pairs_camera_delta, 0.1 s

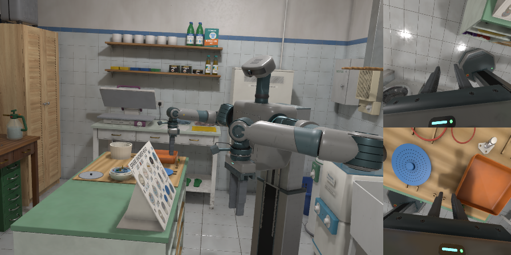R -131 163 2089, -6 98 17, -17 -18 97, 28. L 144 260 1054, -5 98 18, -29 -19 94, 44. Base. Camera 640, 5 -98 -18

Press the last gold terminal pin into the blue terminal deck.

R: position x=+39 y=+16 z=+42 rotation rx=+0.1 ry=+10.9 rz=+1.8 | L: position x=+0 y=+0 z=+0 rotation rx=+0.0 ry=+0.0 rz=-0.1 | base forward=+0 left=+0 turn_left=+0.0
